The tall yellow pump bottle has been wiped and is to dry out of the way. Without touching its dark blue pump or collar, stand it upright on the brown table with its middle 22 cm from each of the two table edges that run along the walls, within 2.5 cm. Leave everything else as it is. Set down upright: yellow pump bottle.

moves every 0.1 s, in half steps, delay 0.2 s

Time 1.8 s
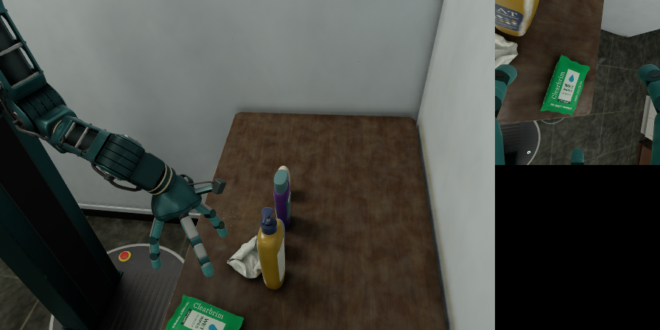C545 R456669363521587455445472421148t500416653i573542653m427542653e382615417

hold
R503498503500498494500
R505496509500492489500
R508496514499486482500
R511494517501484475500
R513494520503482470500
R515492522501480469500
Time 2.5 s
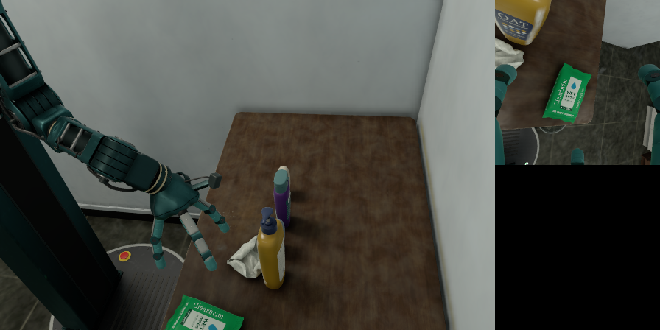C545 R458669365532584456448477418148t500416653i573542653m427542653e380615418

R515494522500478467500
R516494520500478467500
R515494519501480469500
R515492519500480470500
R513492518500482473500
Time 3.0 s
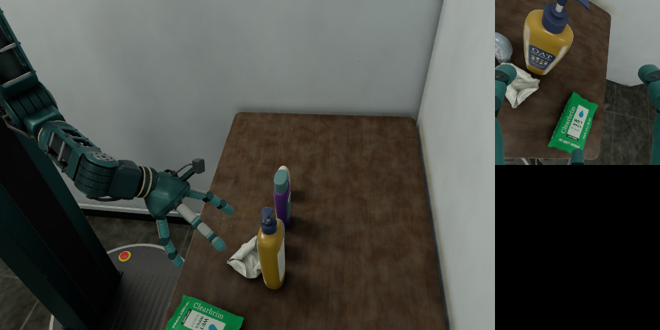C545 R462667371561571466459491409148t500416653i573542653m427542653e375615422

R513494518501484475500
R511496515501486477500
R509498513499488482500
R507498507500492489500
hold
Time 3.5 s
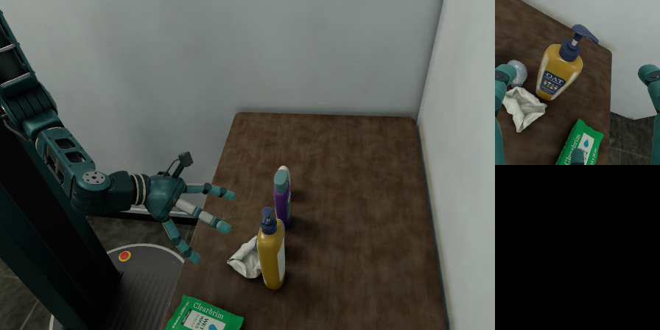C545 R466665376580555476472499404148t500416653i573542653m427542653e374615422

hold
hold
R500506500
R500520500e500518500
R500536500e500536500
R499550501e500546500
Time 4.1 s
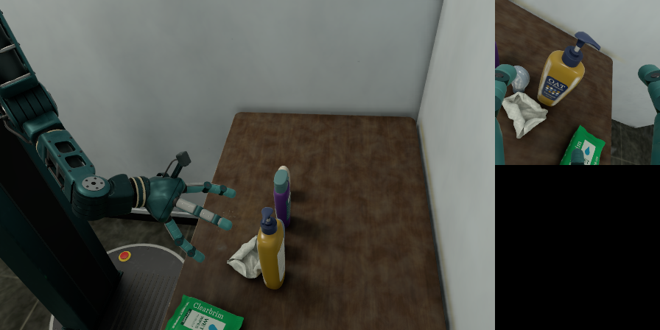C545 R467665376582552478474500403148t500416653i573542653m427542653e375615421

R500552500e501544499
R500550500e501544499
R500538500e500544500
R500524500e497538503
R500508500
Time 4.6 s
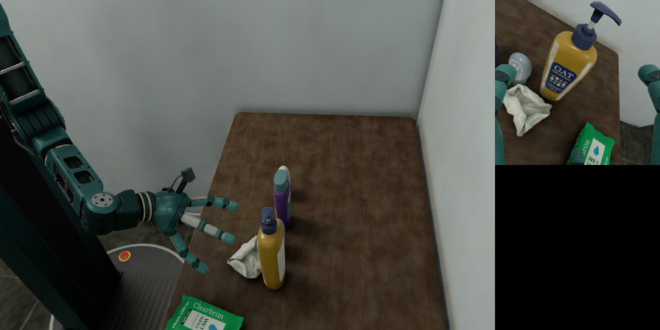C545 R467676376582552478474500403148t500416653i573542653m427542653e375625421

hold
hold
hold
hold
R512510508499502499500
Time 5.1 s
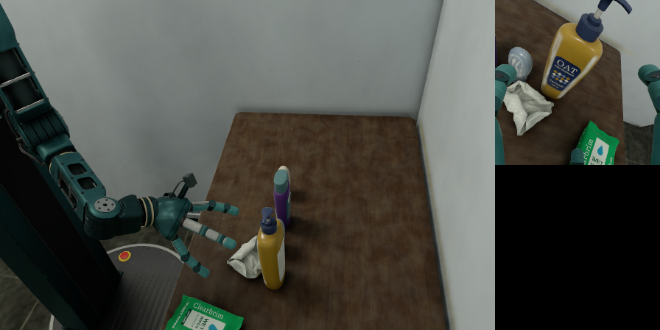C545 R467679376582552478474500403148t500416653i573542653m427542653e375630421

R526520511
R544530506500502500500
R556534492
R564532484
R563528483
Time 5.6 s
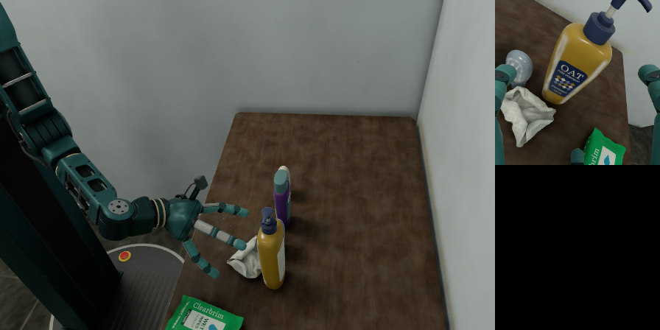C545 R473684377582552476473500404148t500416653i573542653m427542653e377630419

R560520485
R553516489
R546512493
R538510495
R531506498
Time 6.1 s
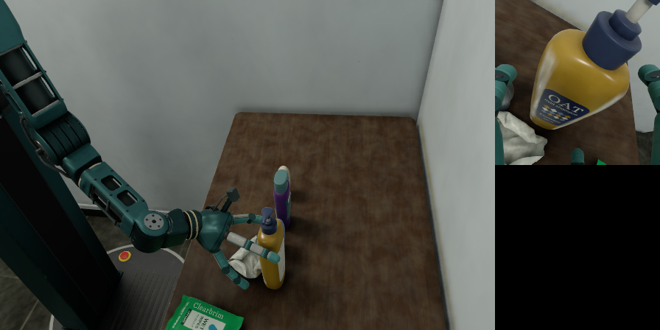C545 R487689374582552477473500404148t500416653i573542653m427542653e391627408

R524504500
hold
hold
R500500500
hold
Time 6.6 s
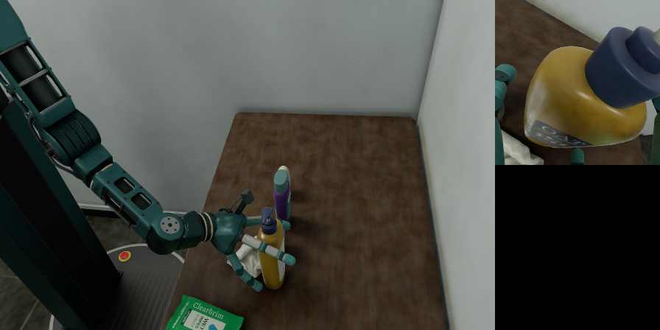C545 R494691373582552477473500404148t500416653i573542653m427542653e399624403

hold
Rt500499499i499499499m501499499
Rt500508502i490494503m510494503
Rt500520506i486492504m514492504
Rt500520506i486492504m514492504
Rt500520504i486492503m514492503
Rt500521503i486492502m514492502
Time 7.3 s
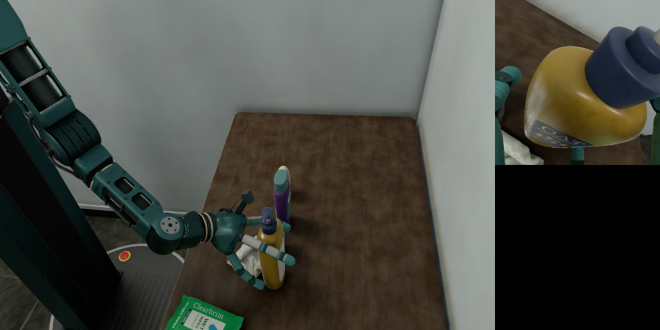C545 R494691373582552477473500404133t500425655i565537655m435537655e399623403

Rt500521501i486492501m514492501
Rt500521499i486492500m514492500
Rt500521499i486492500m514492500
Rt500522498i486492499
Ri491495500
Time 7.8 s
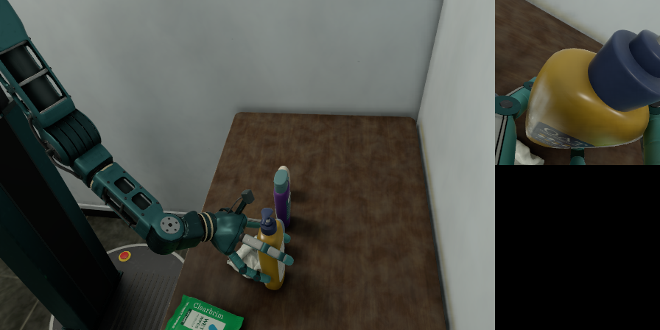C545 R494691373582552477473500404091t500449660i547527657m451528658e399623403

Ri493496500
R500498500t500519499i495496501m513492500
R500486500i494495501m513492500
R500468500
R501442499
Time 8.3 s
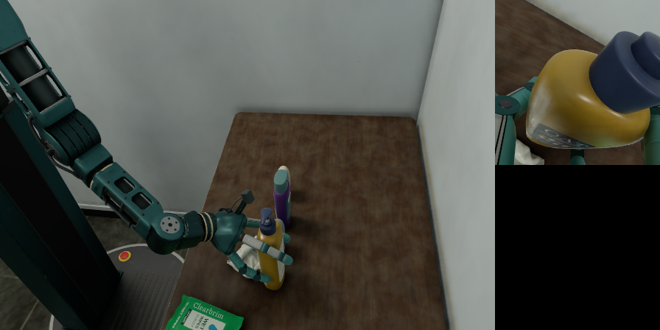C545 R494691373582552477473500404090t500448660i545526657m451528658e399624403

R499424501
R499422501
R499434501
R501458499
hold
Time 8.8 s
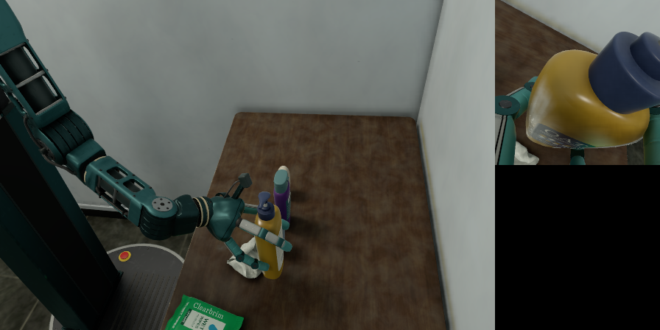C545 R494677373582553477473500404091t500448660i546526657m451528658e393627408

hold
hold
R499470501
R499440501
R501410504
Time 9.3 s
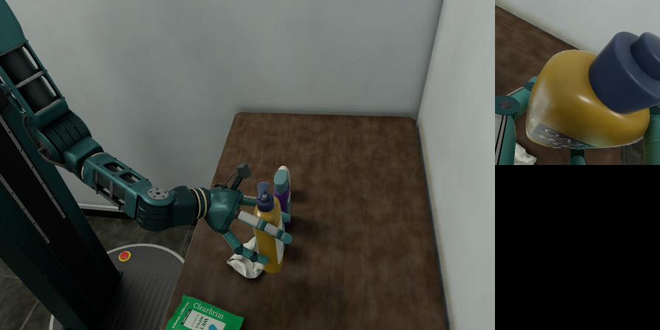C545 R494672373582552477473500404091t500448660i546526657m451528658e392627409

R505398512
R513394526
R524404543
R537422564
R546442580
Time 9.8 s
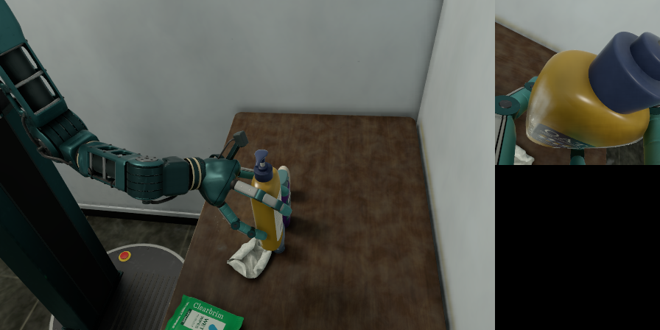C545 R496651376582552477473500404091t500448660i546526657m451528658e390627411

R550466593501498499500
R551482597
R554492600
R554496597499498499500
R554498597
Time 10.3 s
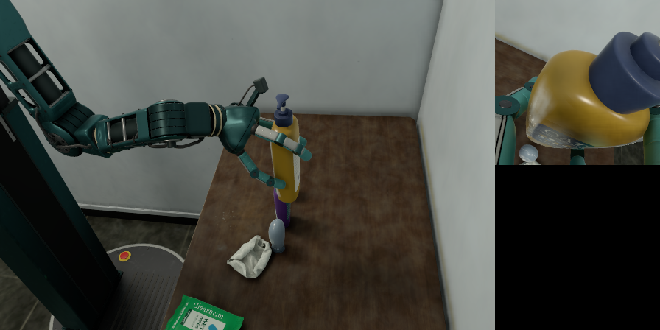C545 R507639396582552477473500404091t500448660i546526657m451528658e396627415

R553500598
R554500600500496500500
R553502598
R554504597
R553508598
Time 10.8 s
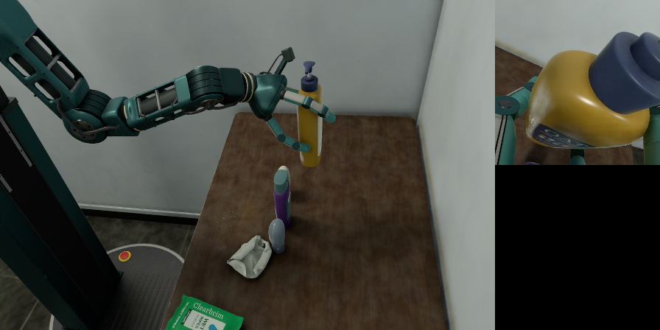C545 R522639421582552478474499403091t500448660i546526657m451528658e406624422

R553510598
R553514598
R550516593
R549516586
R542514575
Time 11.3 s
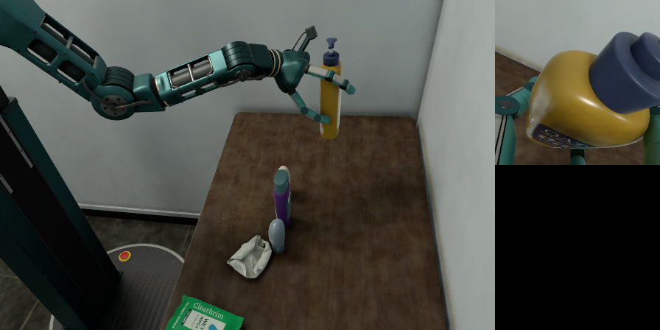C545 R536641446583552478475499403091t500448660i546526657m451528658e419616431

R537512567
R530512554
R524508543
R513504523
hold
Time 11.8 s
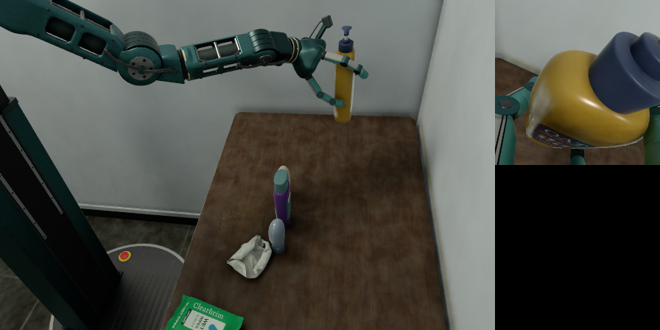C545 R547646466583552478475499403091t500448660i546526657m451528658e433603442

hold
R499496499
R499498499
R500504500e500506500
R500516500e499518499
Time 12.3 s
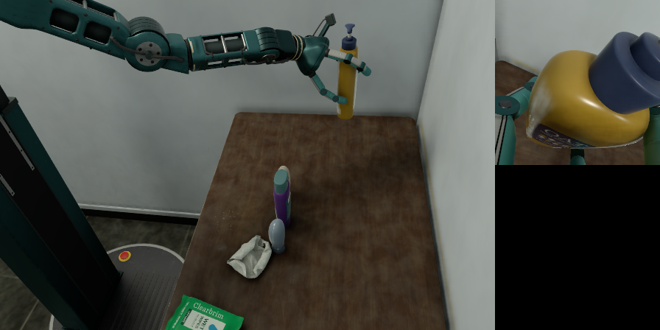C545 R549646469583552478475499403091t500448660i546526657m451528658e436599444

R500528500e499532499
R500538500e499542499
R499548499e501544499
R500556500e506536500
R500552500e504538502
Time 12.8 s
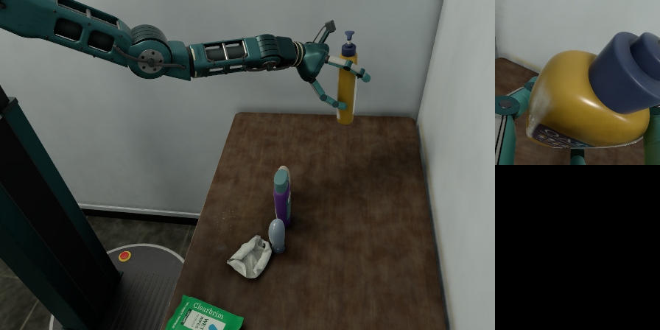C545 R549652469583552478475499403091t500448660i546526657m451528658e436604444

R500544500e500544500
R500540500e499546499
R500542500e500546500
R500546500e500546500
R500546500e500548500
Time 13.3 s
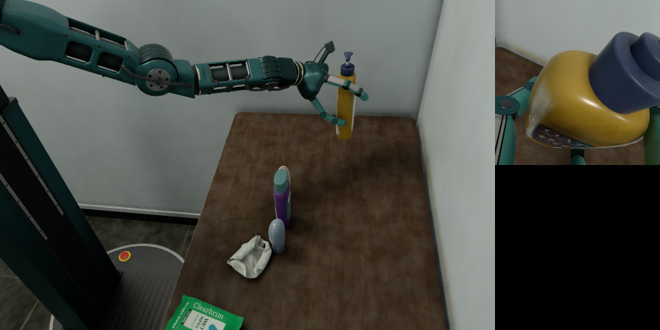C545 R549665469583552478475499403091t500448660i546526657m451528658e437615444

R500546500e500548500
R500546500e500548500
R497546500e499548499
R500542500e499546499
R500542500e500546500
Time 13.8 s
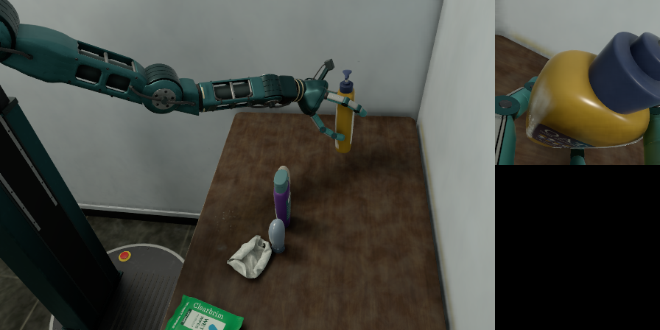C545 R549678469583552478475499403091t500448660i546526657m451528658e437627445

R500542500e500546500
R500538500e496550498
R500528500e494552497
R499516499e496534498
R497504500
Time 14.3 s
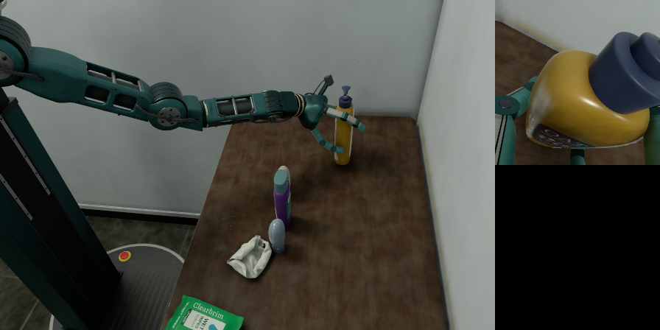C545 R549689469583552478475499403091t500448660i546526657m451528658e437640444

R497500500
hold
hold
Rt500501500i508505500m493504500
Rt500478497
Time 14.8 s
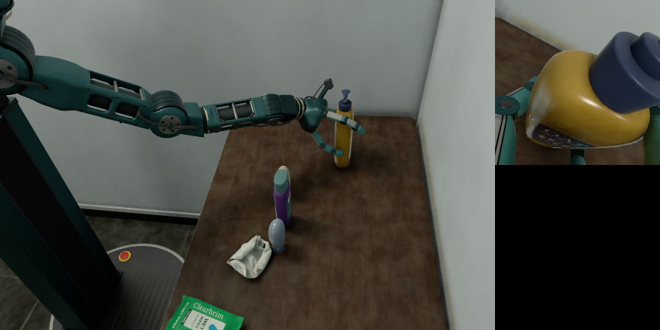C545 R549691469583552478475499403091t500448660i546527657m451528658e436644444

Ri512507499m491505499
Rt500480496i514508497m486508497
Rt500480493i514508496
R500504500t500485495i512507497m488507497
Ri508505498m489506496
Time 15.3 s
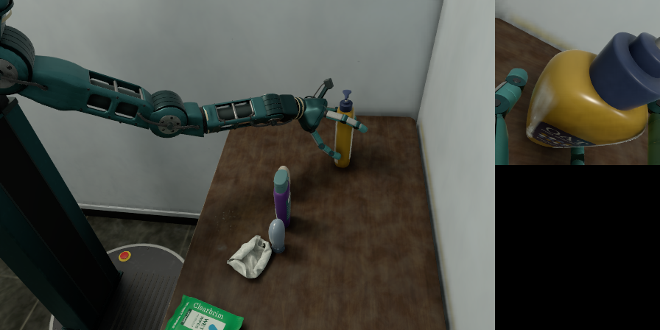C545 R549691469583552478475500403129t500424656i561535656m438536657e436644444

Rt500496498i506504498
Rt500501500i505503498m495503497
Rt500503501
Rt500504501
hold
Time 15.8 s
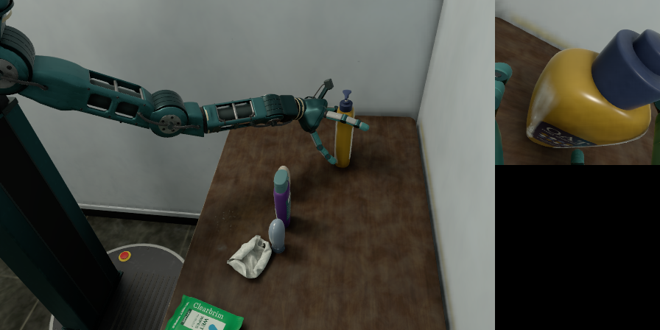C545 R549691469583552478475500403148t500411651i573542652m426543652e436643444

R497500500i498499501m502499501
R486498499
R469496499
R446488503
R427480510
R416466518
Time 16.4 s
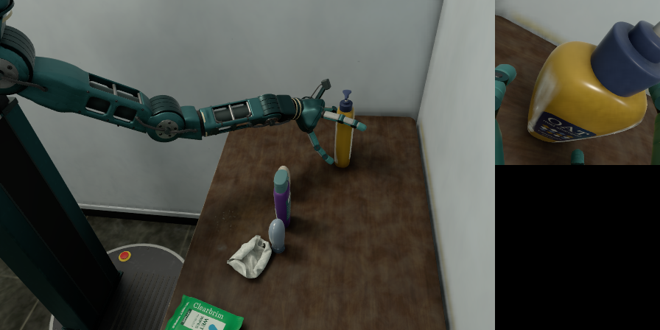C545 R546691469583552479475499403148t500415652i573542652m426542652e432648443

R414450519
R424440518
R440436515
R454442512
R463450510500500500500
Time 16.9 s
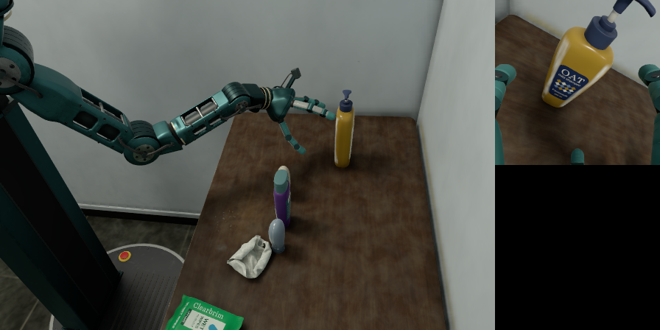C545 R526681472583552479475500403148t500415652i573542652m427542652e414662442

R477470508
hold
hold
hold
hold
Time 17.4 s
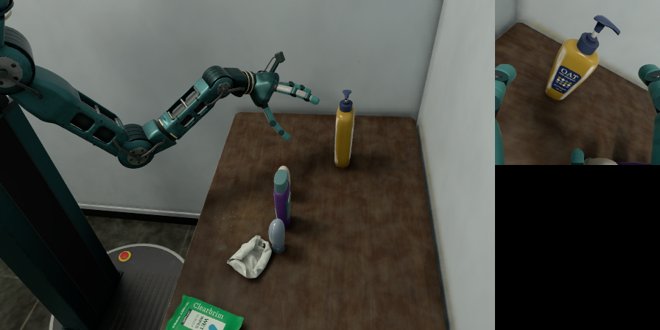C545 R518671475583552479475500403148t500415652i573542652m427542652e410664442

hold
hold
hold
hold
hold
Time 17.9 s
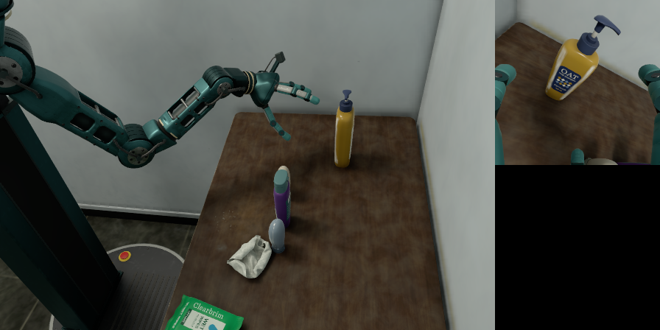C545 R518671475583552479475500403148t500415652i573542652m427542652e411664442

hold
hold
hold
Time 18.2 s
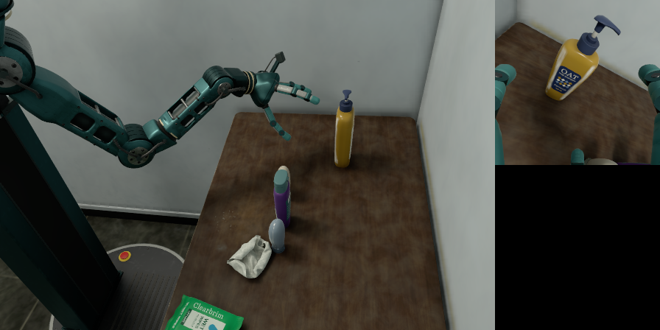C545 R518671475583552479475500403148t500415652i573542652m427542652e411664442

hold
hold
hold
hold
hold
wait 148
done
